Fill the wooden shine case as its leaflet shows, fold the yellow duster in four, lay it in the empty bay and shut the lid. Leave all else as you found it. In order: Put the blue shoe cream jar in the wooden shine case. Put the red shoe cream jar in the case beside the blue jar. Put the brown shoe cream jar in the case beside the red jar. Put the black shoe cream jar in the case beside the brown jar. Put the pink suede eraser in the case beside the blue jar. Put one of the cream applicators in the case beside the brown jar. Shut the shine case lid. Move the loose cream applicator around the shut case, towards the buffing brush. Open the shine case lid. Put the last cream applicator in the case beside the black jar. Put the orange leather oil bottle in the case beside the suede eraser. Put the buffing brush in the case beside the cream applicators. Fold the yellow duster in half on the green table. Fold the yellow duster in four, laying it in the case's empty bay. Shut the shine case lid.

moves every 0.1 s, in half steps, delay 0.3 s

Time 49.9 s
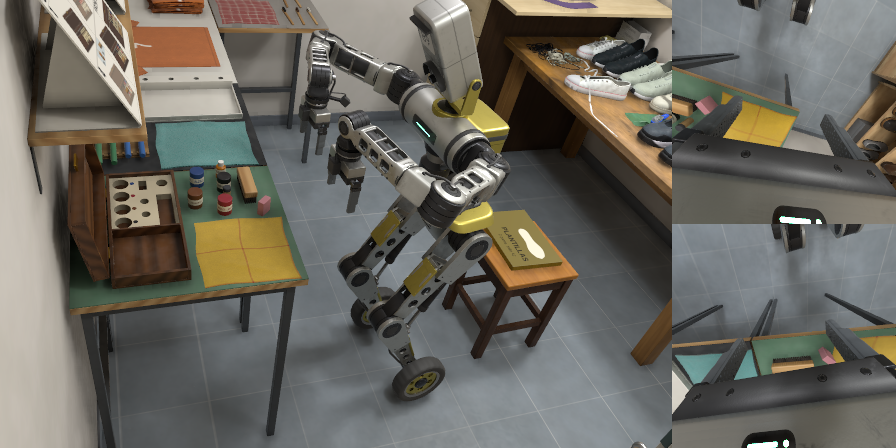C540 R517750634500600500542500409110e518706705 L538740561500600500542500409110e587695508

hold
B504500500
B514500502
B528500504
B541500505
B552500506
B558501507
B560501508
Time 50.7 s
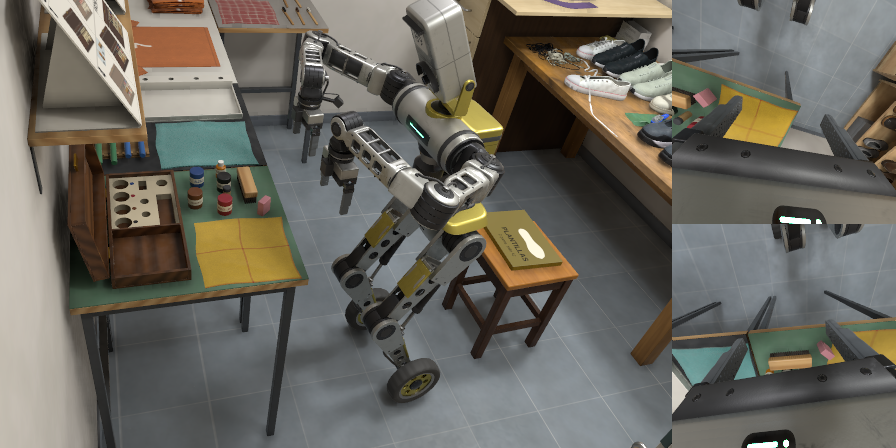C540 R507749628500600500543500410110e507706700 L529740555500600500543500410110e578695503

B559500508
B555500507
B548500506
B537500504
B524500503
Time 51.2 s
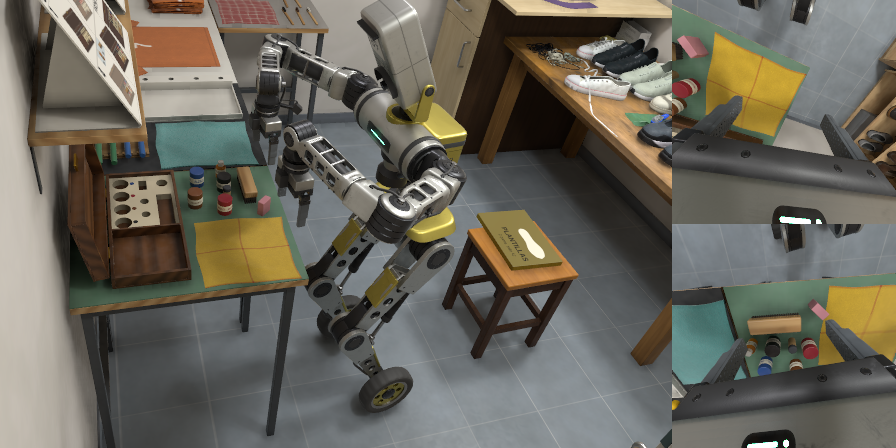C540 R478750611500600500546500411110e476706683 L502740539500600500546500411110e553695489

B510500501
hold
hold
R494504502499518496460 L499502498502478499460 B501500500
R489510504499538492460 L499504496505456496460
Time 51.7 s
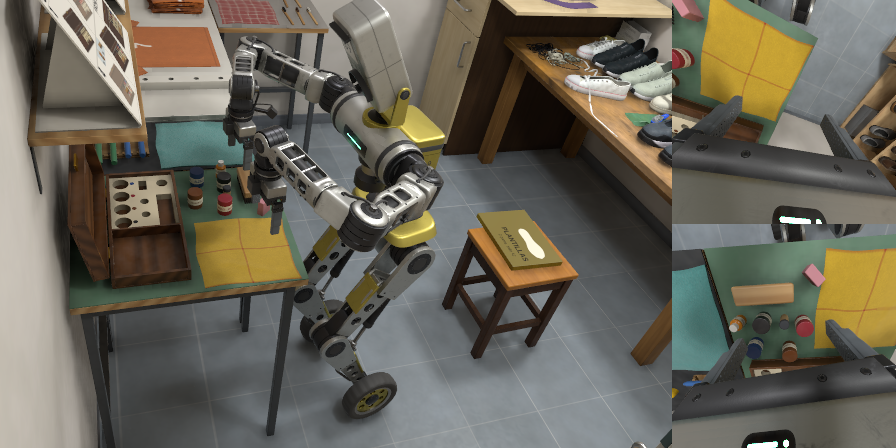C540 R468750605500600500546500411110e465706676 L492740533500600500547500411110e544695483

R483514506500556489460 L499504496507446495460
R482514509500566487485 L501504496507440495467
R480514509500572487500 L501504496507436495500
R479516508499574485500 L499504496507436495500
R479516506499572485500 L499504496507438495500e514496493
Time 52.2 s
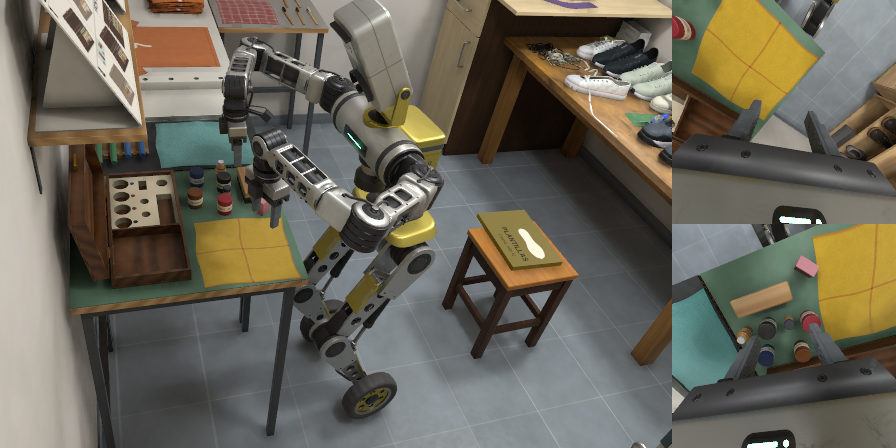C540 R465752606508600498509497400062e466707679 L492741532502600505576502435039e545696482

R479516508500572487500 L499504496508438497500
R477516506496572489500e516504526 L498504494508436499500
R476514504490574491500e522502532 L499504496508436499500
R476514504489574493500e526502535 L497506497507438502500
R474516505487572494500 L496506495508438504500
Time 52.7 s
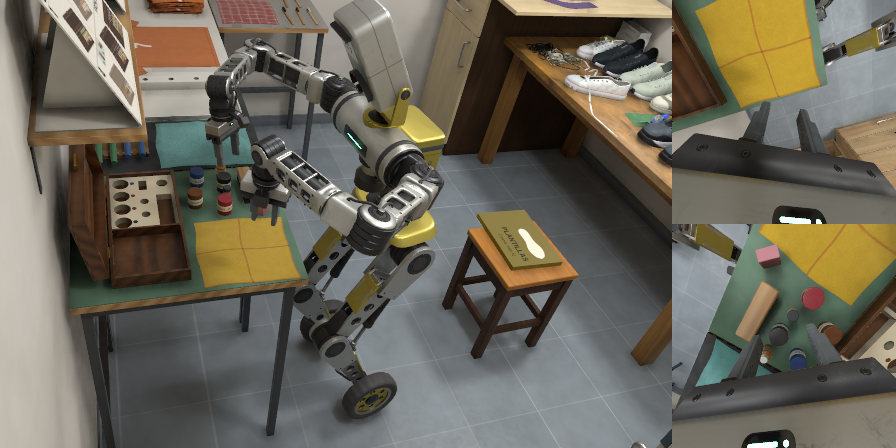C540 R458756608516598488443499418062e469710684 L492742531500599513600501490039e549695480

R472514504487572494500 L495502493508436504500
R472514504487572494500 L495502493508436504500
R472514506486572497500 L495504493508438504500
R472514506486572497500 L495504493508438504500e521494492
R470514506487574498500 L495504493508436504500e519490495
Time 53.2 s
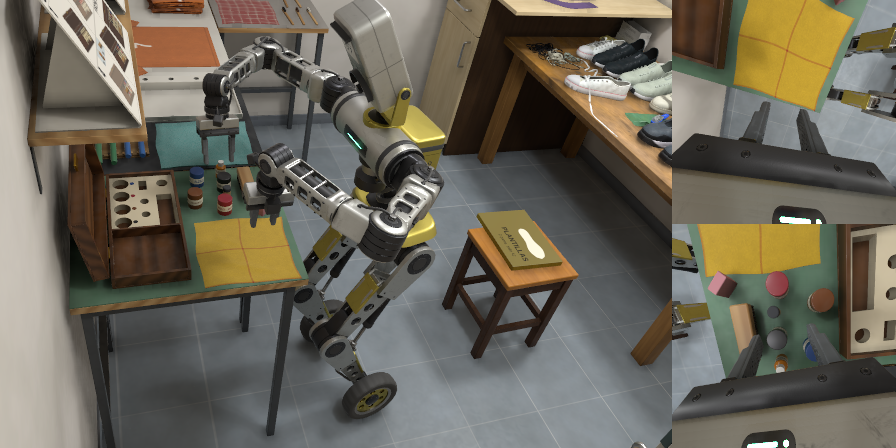C540 R451761609507595468404498473062e477712693 L491743529489598517588502548039e555696477

R467516510488574502500 L495504493506436506500
R468516512489574506500 L497504491503436508500
R468514512488572509500 L496504489501436508500
R466514512488572509500 L494504489503436508500
R466514512488574509500 L496504489503438508500
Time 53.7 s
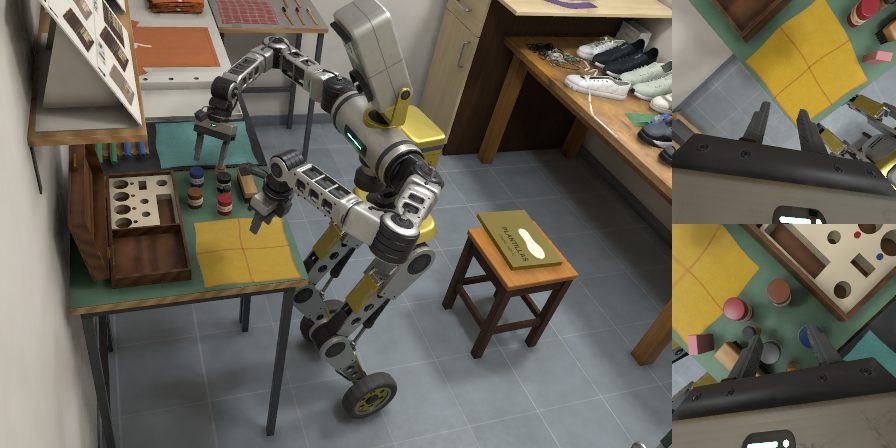C540 R443765612480590461409498541062e483713699 L490744527475596512545501589039e559695475

R469514513490572508500 L498504490501438508500
R471512515490568508500 L498504490501438508500e490484508
R479510512492554507500 L497502491501446508500e488484509
R486506507494536506500 L497502492502460506500e491490505
R493502505497518503500 L501502496501478502500
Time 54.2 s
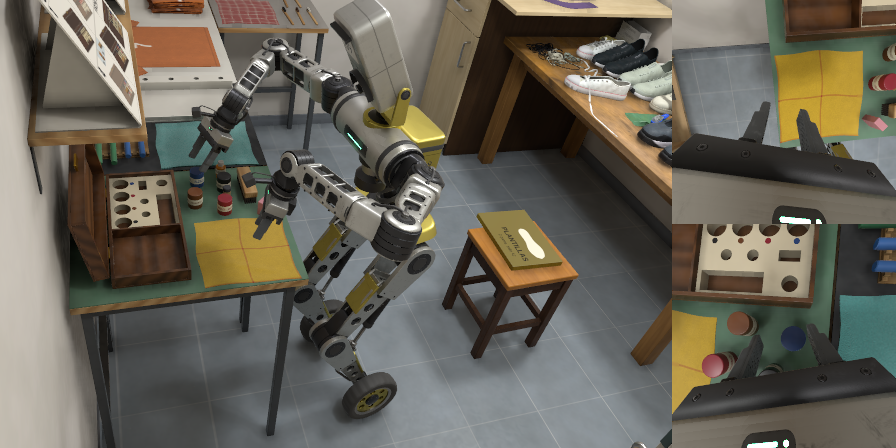C540 R434768615451584476454499589062e481715698 L489745524465594495488501599039e559692476

hold
R500500500
hold
hold
R508522504
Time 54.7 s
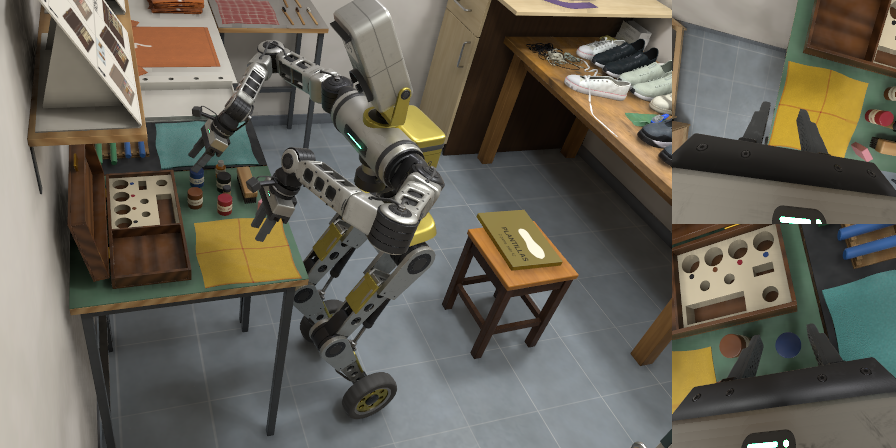C540 R432769617445582482470500595062e479716696 L488746523465593488469500595039e557690477

R513542508
R511548507
R505542502
R502526499
R500508500500500500475
hold
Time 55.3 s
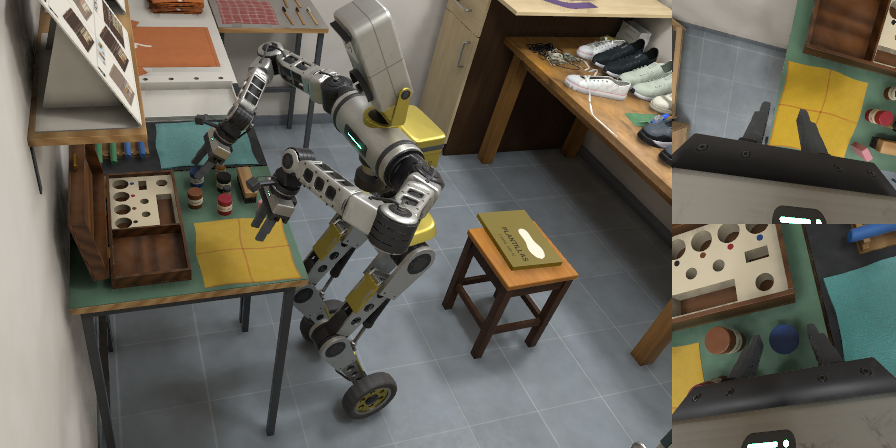C540 R435779618445582482469500595062e480718696 L488745523465593488469500595039e557690477

hold
hold
R500494500
R500470500500500500494
R500442500e505480507
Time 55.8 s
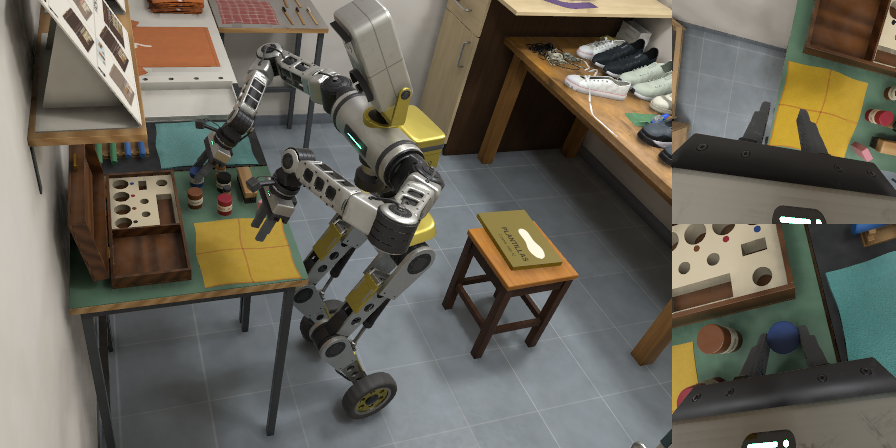C540 R435780618445582482469500595041e480718696 L488746523465593488469500595039e557690477

R498420501e504474505
R490414497
R463430486
R430452472
R405476462
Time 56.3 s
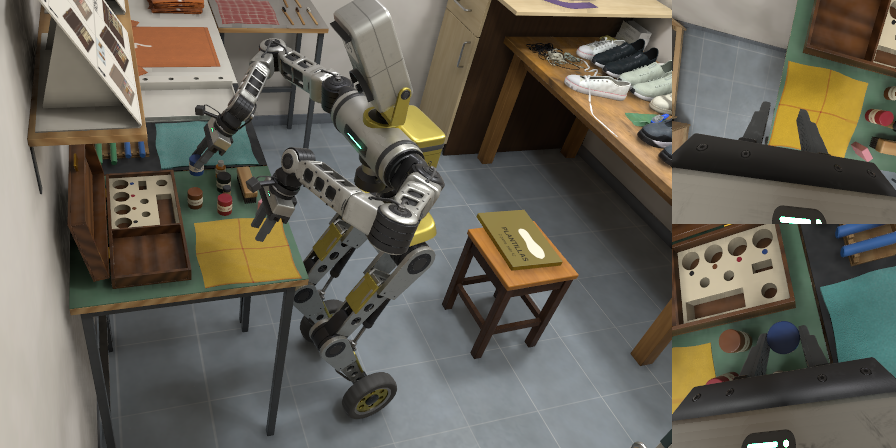C540 R434764618445582482469500595041e481714697 L488746523465593488469500595039e557691477

R394492460500500500500
R391500459
R391500459e456498431
R391500457e457496422
R391502459e462500418
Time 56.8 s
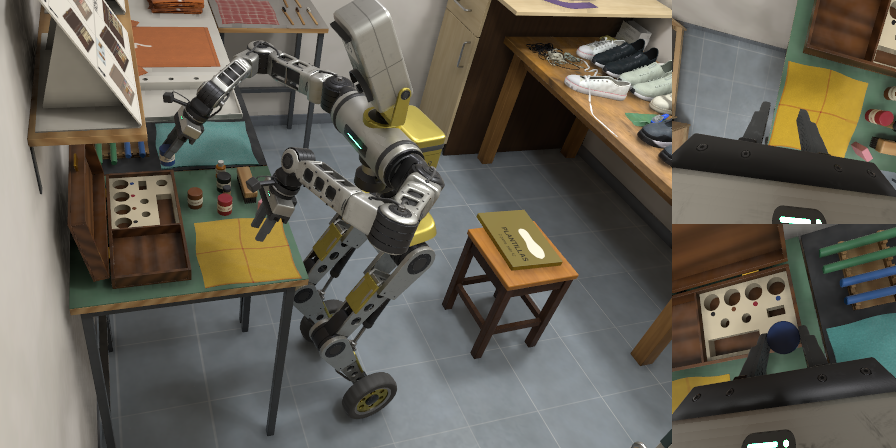C540 R409757608446582483469500595041e469713683 L488745523465593488469500595039e557690477

R407518466
R428536473
R458550485
R483552495501498502500
R496534501
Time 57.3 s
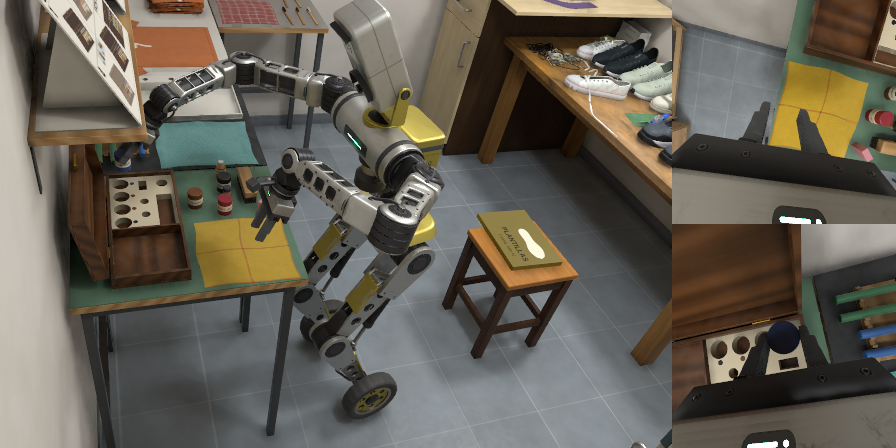C540 R383761598446582482469500595041e460715663 L488745523465593488469500595039e557690477

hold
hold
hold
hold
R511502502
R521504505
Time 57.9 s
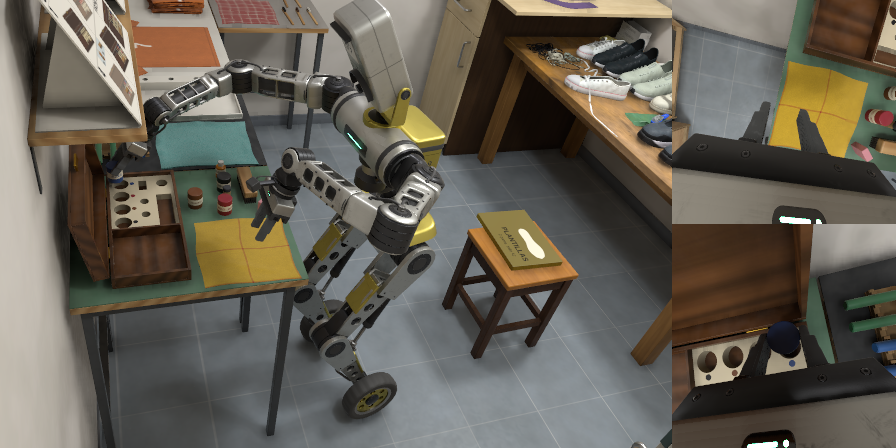C540 R381768597446582482469500595041e459718660 L488745523465593488469500595039e557690477

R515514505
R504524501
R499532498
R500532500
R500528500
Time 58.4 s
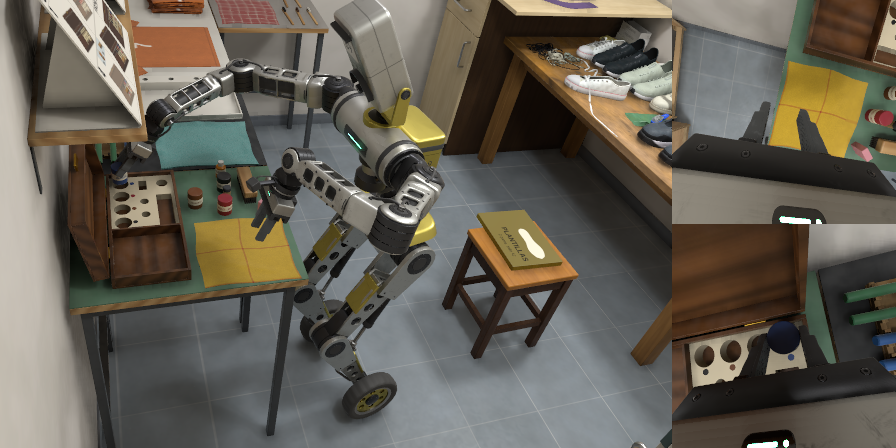C540 R384771598446582482469500595041e460719663 L488745523465593488469500595039e557691477

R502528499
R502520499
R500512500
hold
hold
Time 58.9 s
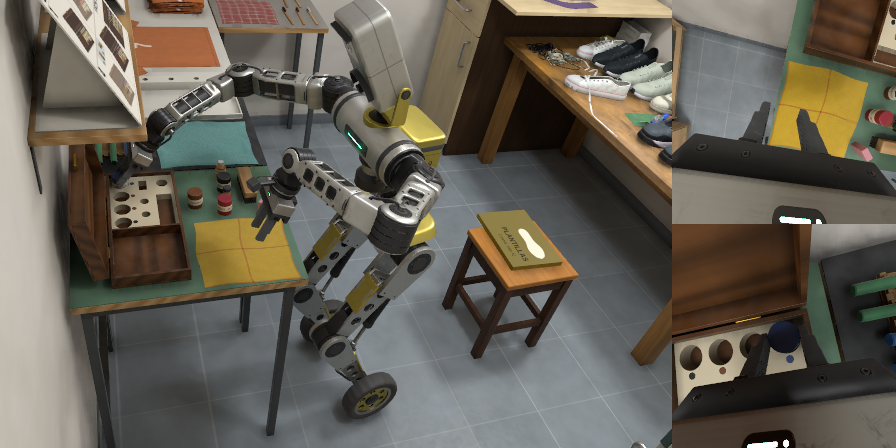C540 R384777598445582482469500595041e460721662 L489745523464593488469500595039e557690477

R500500500500500500510
R500500500500500500505
R496496508
R499474503
R503450501
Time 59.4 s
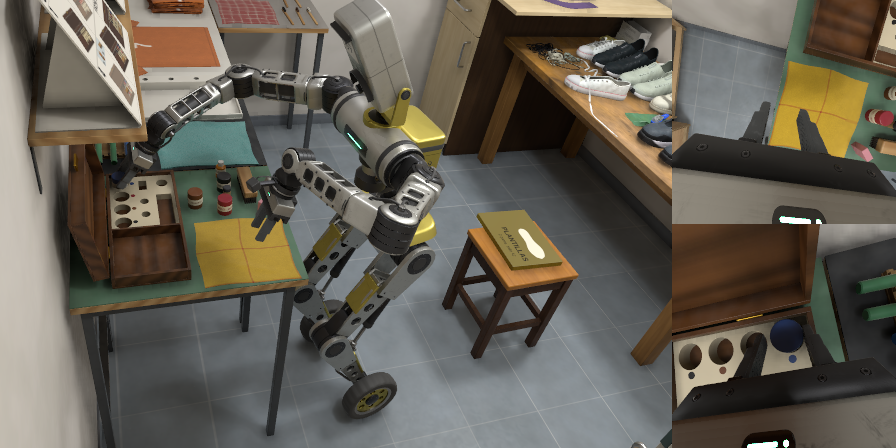C540 R384778598446582482468500595046e460722662 L489746523465593488469500595039e557691477

R522444496500496500500
R547458494500490500500
R578476491500484500500e515482548
R602492488500480500516
R613500484500478500500
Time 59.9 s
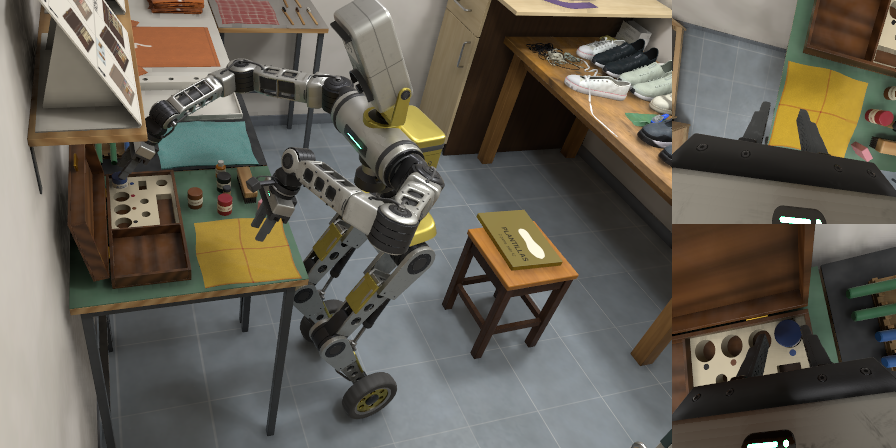C540 R389768597446582480465500594046e461718666 L488746523465593488469500595039e557691477

R617504483499476498500
R618502485499476498500
R618500485500476500500
R616502486500476500500
R615502484501478497500e509496518
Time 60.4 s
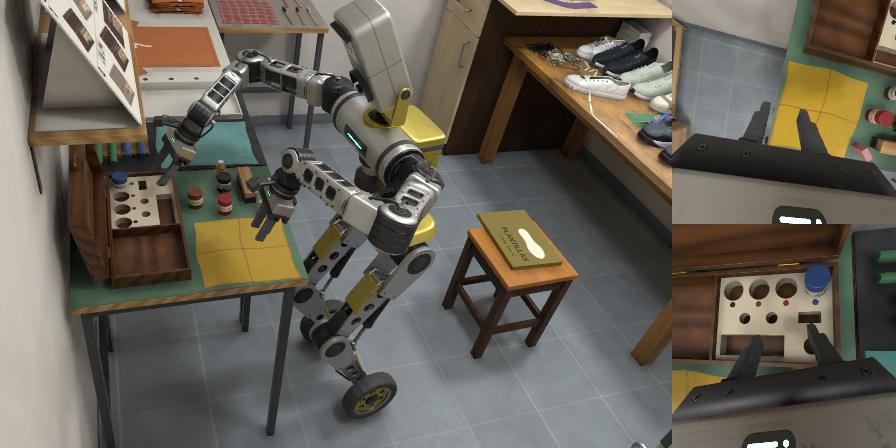C540 R419767593451582469447500585062e467717679 L488746523465593488469500595039e557691477

R615502484501478497500e505496507
R610502486500478500500e503500501
R586508490500482500500
R557514492499488498500
R528510494499494498500
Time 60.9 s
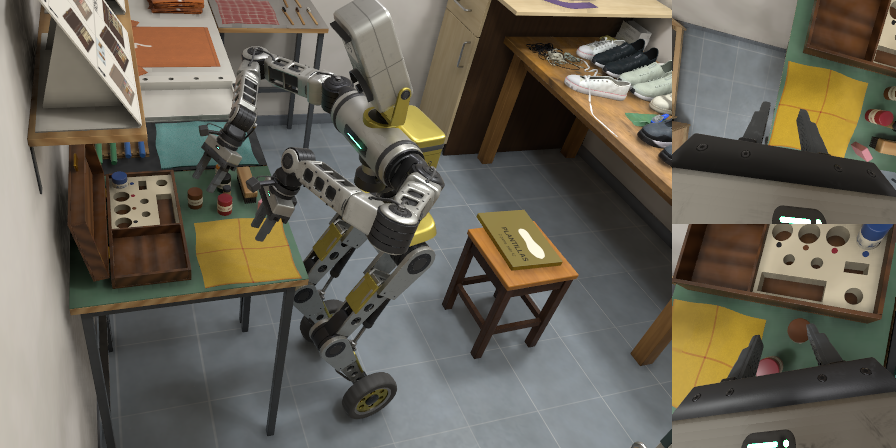C540 R450767589458582460430500572062e469716683 L488745523465593488469500595039e557690477

R510504498
hold
hold
hold
R503500503500488500500
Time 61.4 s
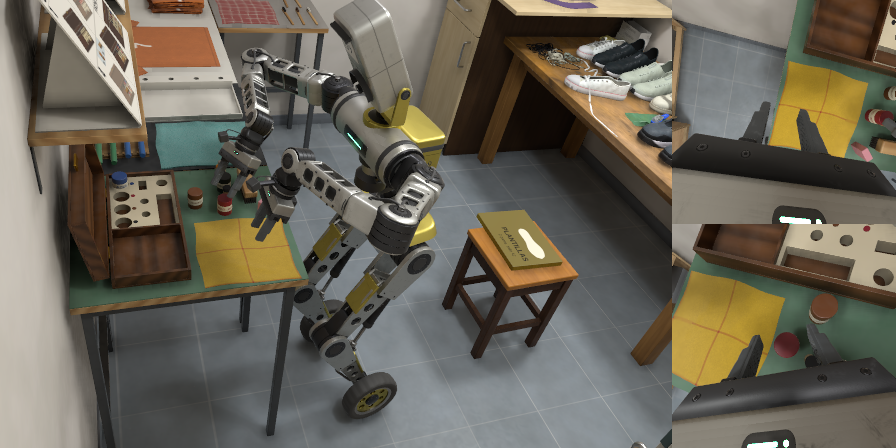C540 R458769588461582458426500568062e469718683 L488745523465593488469500595039e557691477

R508500505500478500500
R513500506500476500500
R510500505500480500500
R505500502500488500500
hold
hold
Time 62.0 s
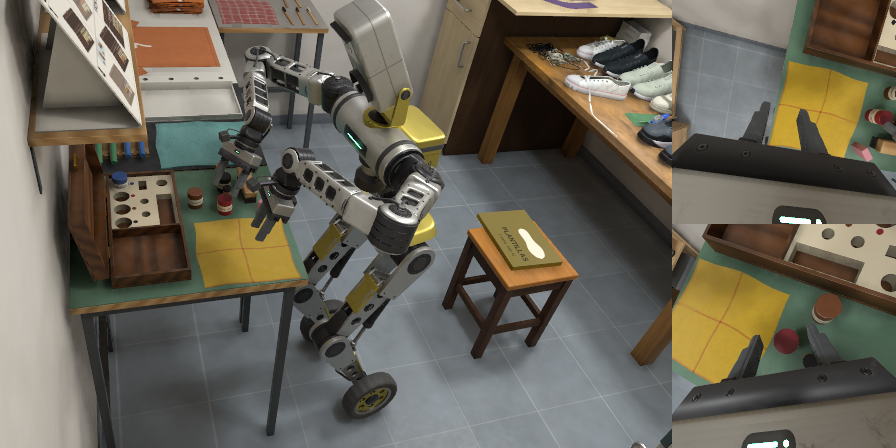C540 R460769589468582453417500556062e472717687 L488745523465593488469500595039e557691477

hold
hold
R500520500
R499542498
R499548498
R499542498
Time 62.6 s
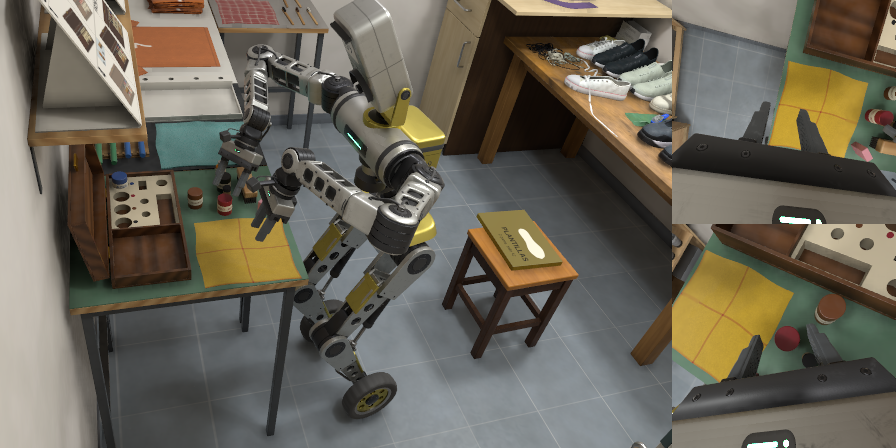C540 R460770590469582451415500553062e472717688 L488745523465593488469500595039e557691477

R500524500
R500508500500500500475
hold
hold
hold
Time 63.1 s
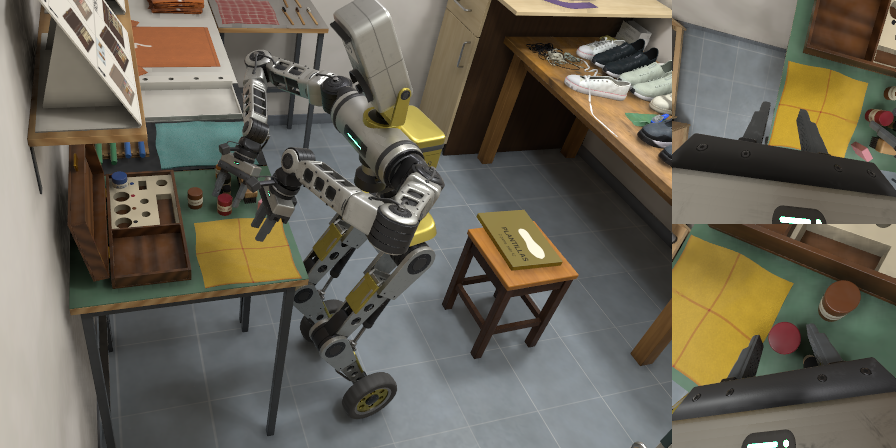C540 R460779589469582451415500553047e472721687 L488745523465593488469500595039e557691477

R500496500
R501468502500500500494
R498436501
R496416499e500460506
R487412498
R452430496
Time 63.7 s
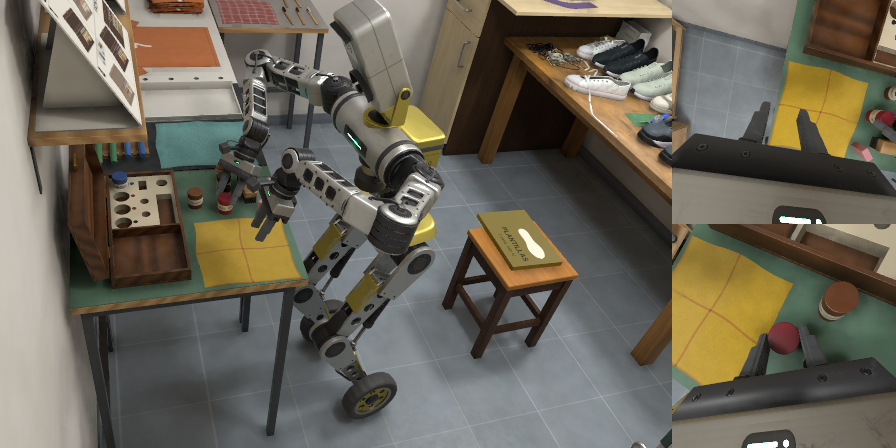C540 R460774589469582451416500554041e472719688 L488746523465593488469500595039e557691477

R413458495
R388482492
R380494491
R378498491
R378500491
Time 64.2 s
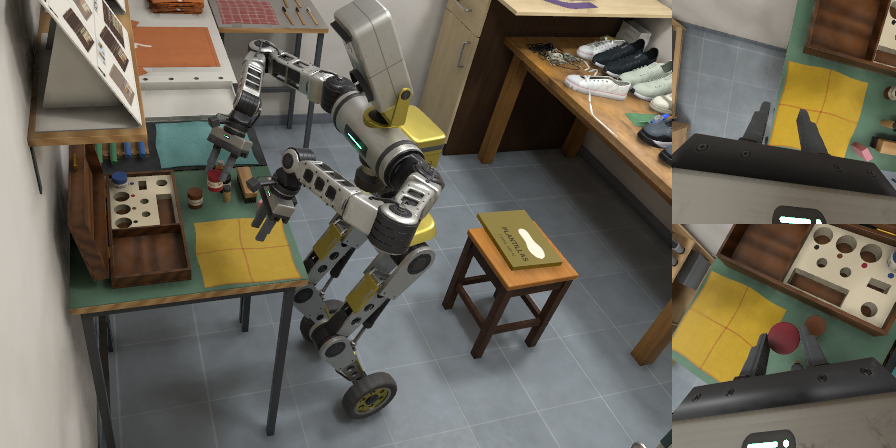C540 R447757589470582452415500553041e471712686 L488746523465593488469500595039e557691477

R378502491e472500453
R378502491e471500444
R378500491e470504434
R382508492e472508427
R408530493
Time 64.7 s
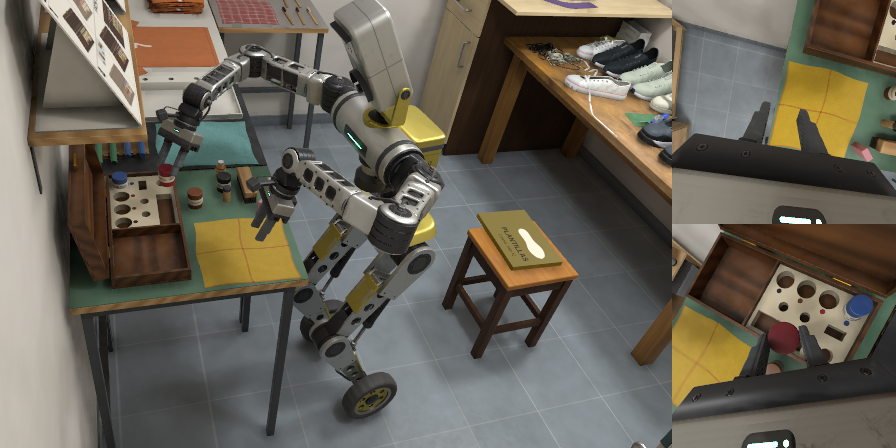C540 R413757586470582451415500553041e464713674 L488745523465593488469500595039e557690477

R438552495
R470562498
R489560500
R500536500
R502512499
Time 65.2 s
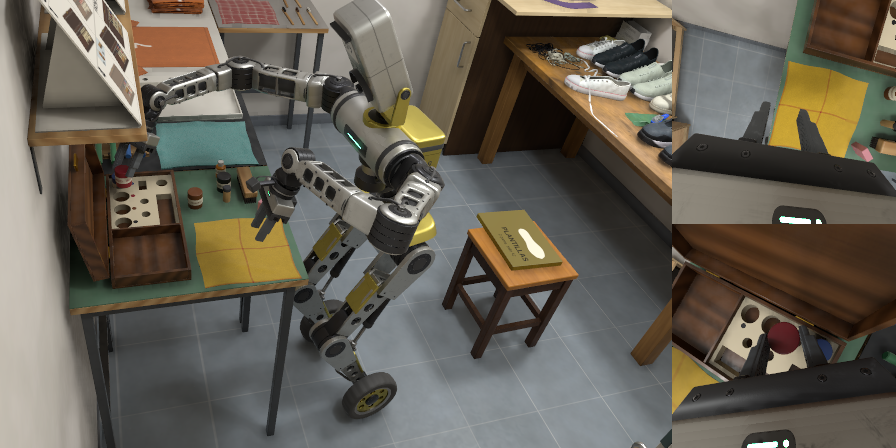C540 R389764584470582451415500553041e459718660 L488746523465593488469500595039e557690477

R501500502
hold
hold
hold
R500502500
R498506501
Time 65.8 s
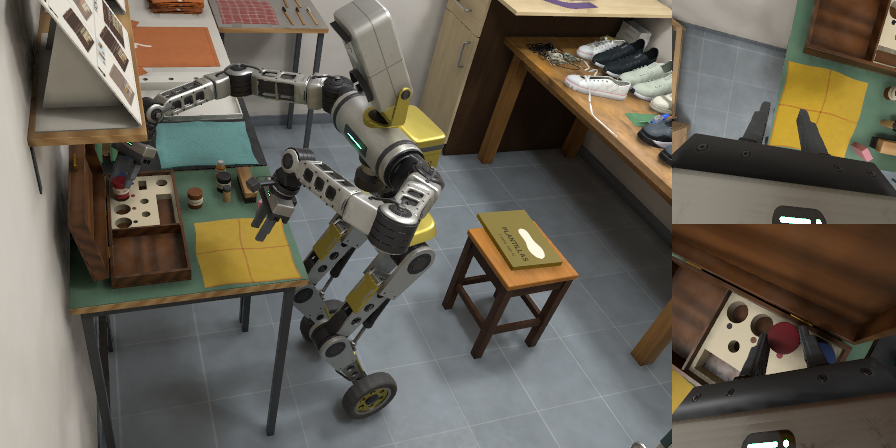C540 R388770585469582451415500553041e459720659 L488746523465593488469500595039e557690477

R500516500
R500524500
R500530500
R500528500
R500516500
R500504500
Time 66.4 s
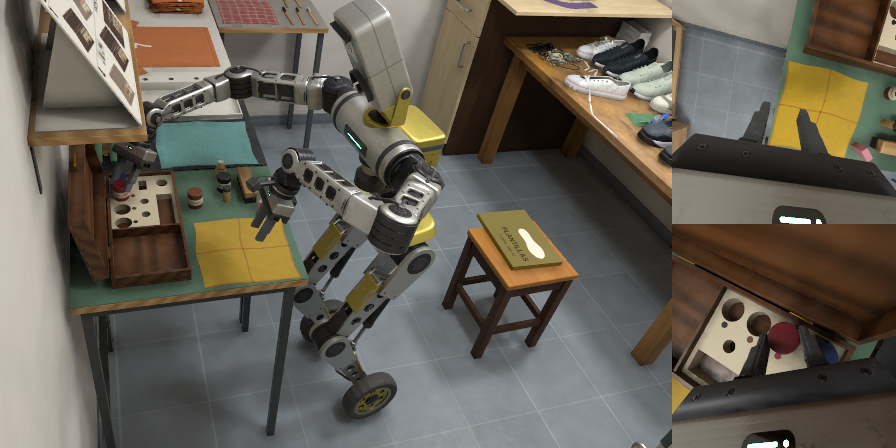C540 R388775585469582451416500553041e459722659 L488746523465593488469500595039e557690477

hold
hold
R500504500502500499510
R500504500502500499505
hold
hold
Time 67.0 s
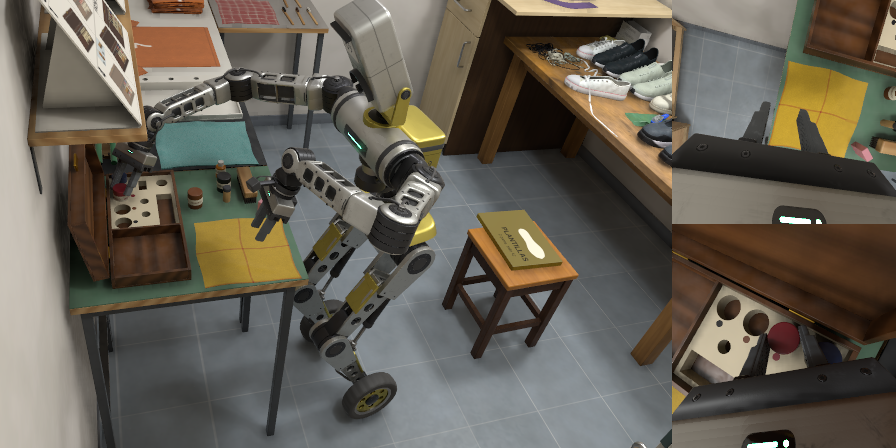C540 R388777585469582452415500553051e459723658 L488746523465593488469500595039e557690477

R500484500
R502460499
R518448502500504500500
R543456508500512500500
R571472513500522500500
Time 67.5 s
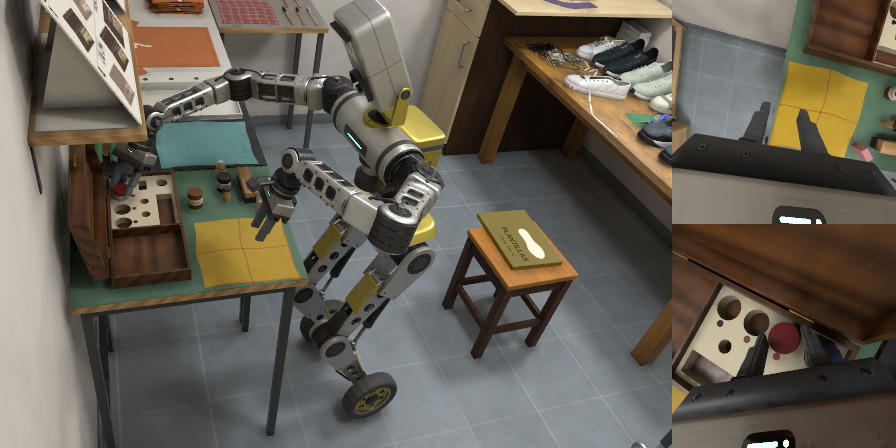C540 R388774585469582452416500554046e459721659 L488746523465593488469500595039e557690477

R595488516500530500500
R611498517499534498516
R616502520499536498500
R615502518500536500500
R613502519500534500500e511498517
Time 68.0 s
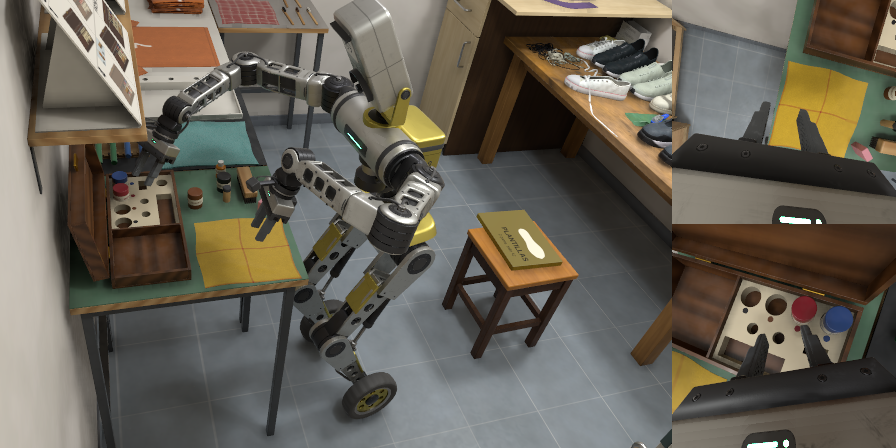C540 R409767588459582460429499570051e464716674 L488746523465593488469500595039e557690477

R598506518499530498500e505498507
R572512512499522498500
R543514506501512497500
R518508502501506497500
hold
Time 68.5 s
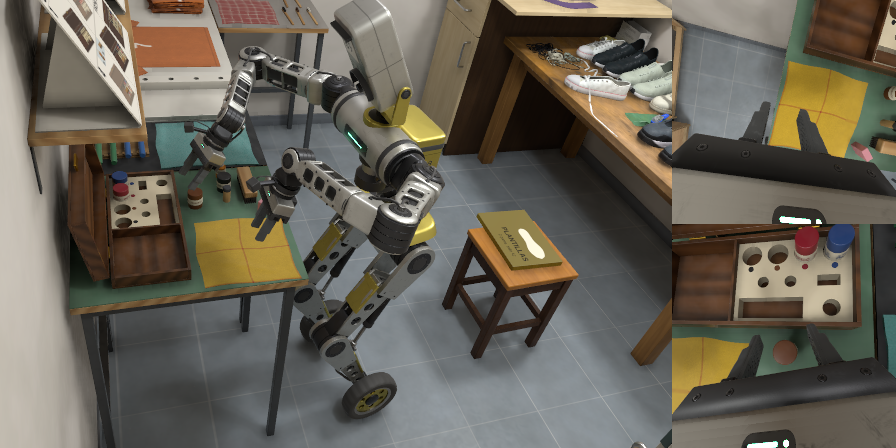C540 R436768592449581472452500588062e467716680 L489746523465593488469500595039e557691477

R500500500500500500500
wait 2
R500522500
R498544501
R498550501
R497540499
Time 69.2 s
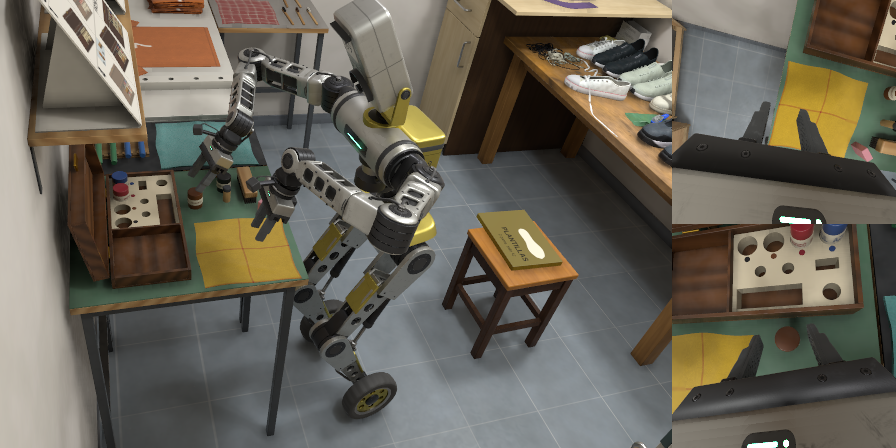C540 R438769593449582473454500589062e467717679 L488745523465593488469500595039e557690477

R500524500
hold
hold
R498500501500500500475
hold
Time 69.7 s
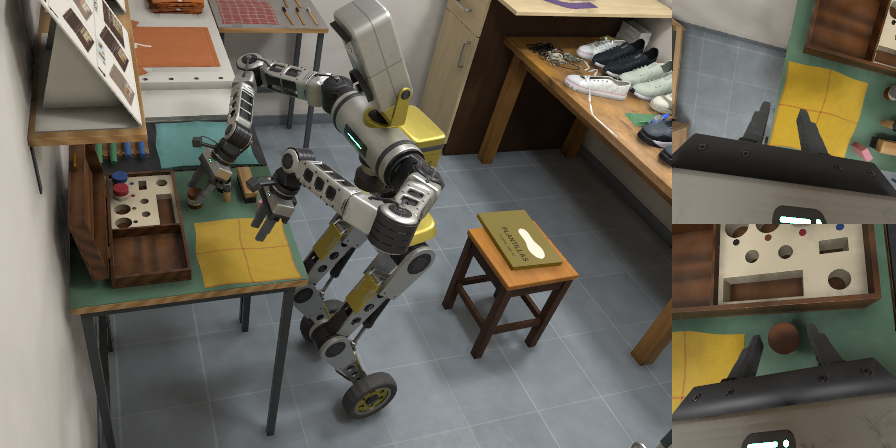C540 R438779593449582474454500589062e467721678 L488745523465593488469500595039e557690477

R500500500
hold
R500494500
R500472500500500500494
R500444500
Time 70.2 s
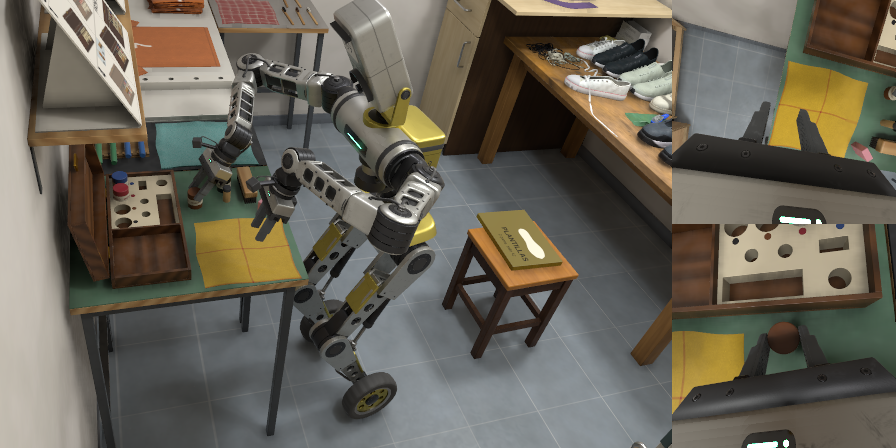C540 R438779593449582474454500589041e467721678 L488746523465593488469500595039e557690477

R500422500e499462504
R493414498
R467428484500502500500
R438450469500506500500
R415474459500510500500
